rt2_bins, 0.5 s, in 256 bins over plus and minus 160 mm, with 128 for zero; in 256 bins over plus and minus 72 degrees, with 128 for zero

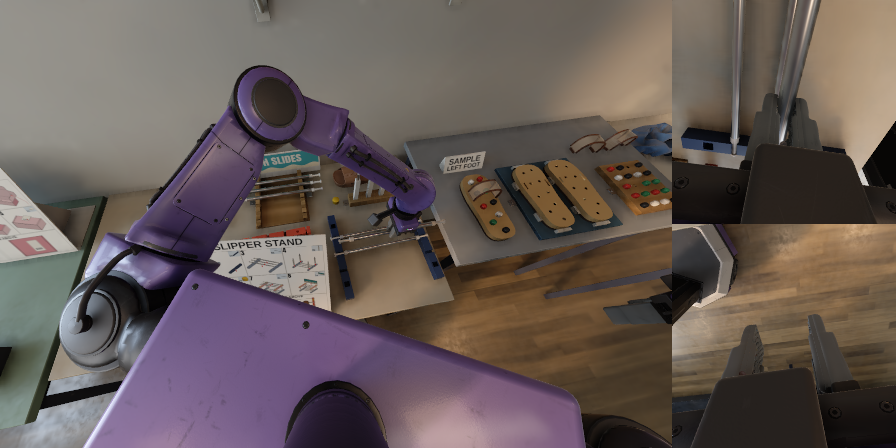R 301 -459 332, 0 0 -100, 50 -87 0, 42. L 438 -62 136, 0 1 -100, -87 -49 0, 13. Base. Head 17 63. Camera 111 19 749, 43 13 -89, 30 -96 0

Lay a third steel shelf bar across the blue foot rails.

0 128 128 128 128 128 128 142 121 69 134 128 128 128 255 128 128 128 128 128
